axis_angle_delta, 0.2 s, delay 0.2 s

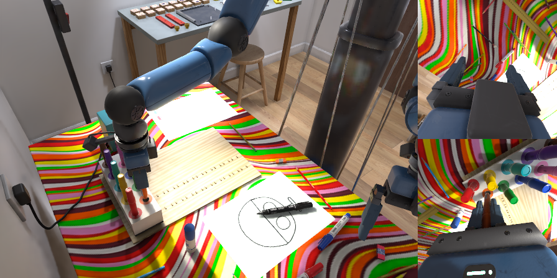R 644 -224 145, 0 -1 -100, -53 -85 1, 18. L 507 281 248, 34 9 -94, 26 -97 0, 94. Base. Camera 905 205 711, -57 -47 -67, -64 77 0

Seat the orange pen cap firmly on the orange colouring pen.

right position: -0.1 -0.1 -2.1; rotation: 0.65 -0.76 -0.03 0.8; gripper: 0.0
left position: 0.0 0.0 0.0
base: 0.0 0.0 0.0
